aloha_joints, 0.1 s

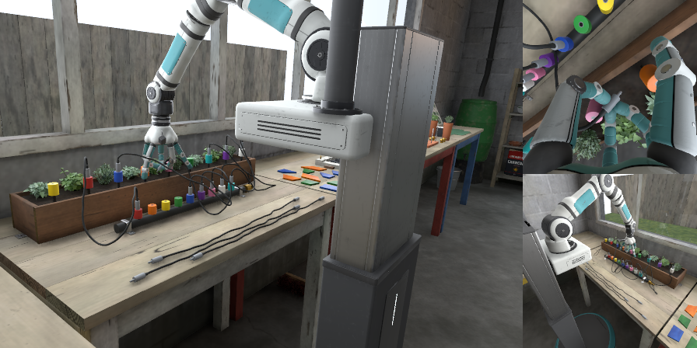R joints -4 53 90 0 36 4, 640 37 125, 0 0 -100, 100 0 0, 9, tips 0 -13 132, 89 -29 145, 6 12 132, -6 10 130, -95 -31 143. Torso joints 872. Base. Camera -383 826 455, 59 -77 -25, -78 -62 5
[-0.063, 0.931, 1.571, -0.004, 0.636, 0.067, 0.06, 0.000, -0.013, 0.132, 0.089, -0.029, 0.145, 0.006, 0.012, 0.132, -0.006, 0.010, 0.130, -0.095, -0.031, 0.143, 0.872, 0.000, 0.000, 0.000]

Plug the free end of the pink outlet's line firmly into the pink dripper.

[-0.062, 0.921, 1.575, -0.007, 0.640, 0.070, 0.00, 0.000, -0.005, 0.126, 0.089, -0.029, 0.145, 0.005, 0.005, 0.128, -0.004, 0.006, 0.128, -0.099, -0.032, 0.139, 0.872, 0.000, 0.000, 0.000]
